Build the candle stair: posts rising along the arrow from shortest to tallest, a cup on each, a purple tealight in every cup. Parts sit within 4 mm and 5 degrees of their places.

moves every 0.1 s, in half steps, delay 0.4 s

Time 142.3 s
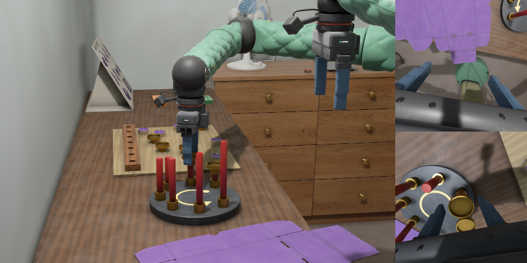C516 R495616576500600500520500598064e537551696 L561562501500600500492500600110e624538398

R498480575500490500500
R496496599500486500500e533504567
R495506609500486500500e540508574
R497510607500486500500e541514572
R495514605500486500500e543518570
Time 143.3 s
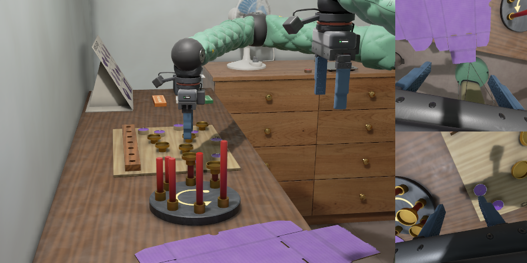C516 R492612615500600500502500600064e554550726 L561562501500600500492500600110e624538397

R494536599502486500500
R498534577502490500500
R499532552500494500500
R500522524
R501506508
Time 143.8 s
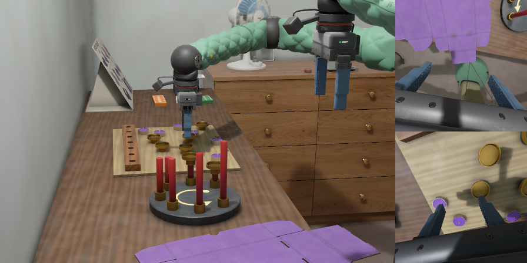C516 R491620643500600500488500599064e569555742 L561561501500600500492500600110e624539397

R502498500
hold
hold
hold
R502508500e489498491 Le494494501
R502518500
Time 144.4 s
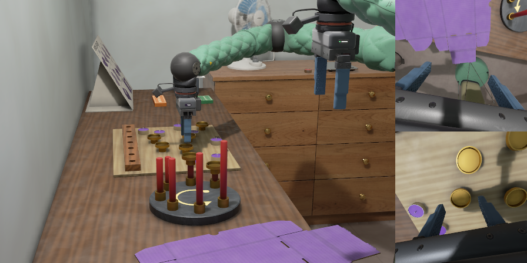C516 R490626650500600500485500599064e573558746 L561562501500600500492500600110e624539398

R502526500
R502532500
R500524500
R502518502
R502510502
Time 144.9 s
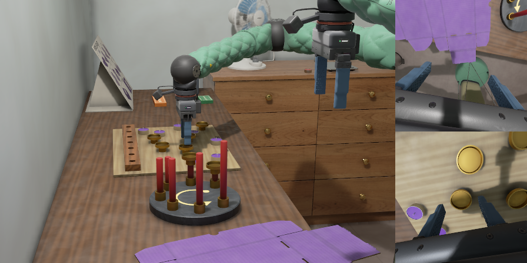C516 R490630650500600500485500599064e572558745 L561562501500600500492500600110e624537397

hold
R502496500
R502496500500500500472
hold
hold
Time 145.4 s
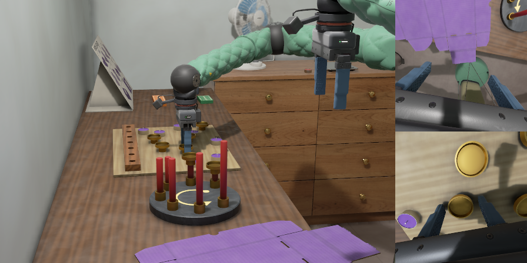C516 R490635650500600500485500599064e572560745 L561562501500600500492500600110e624537397

hold
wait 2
R502494500
R502482500
R502470498
R500458480
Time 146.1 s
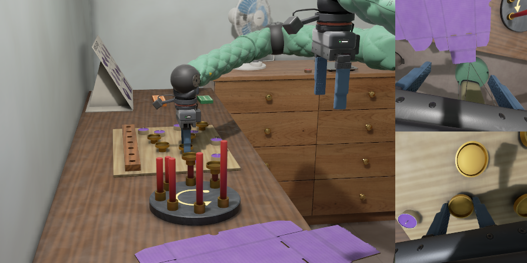C516 R490634650500600500485500599044e572560745 L561562501500600500492500600110e624537397

R498454456
R493450430e451482453
R491452414e439480438
R493456406e439482434
R492458404
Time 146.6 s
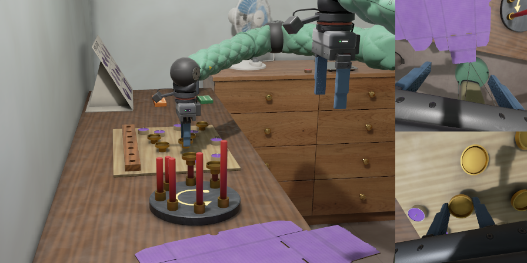C516 R490626645500600500485500599044e570557743 L561561502500600500492500600110e624537397

R490460404
R492464402
R492468404
R490468404
R492468400e449484413
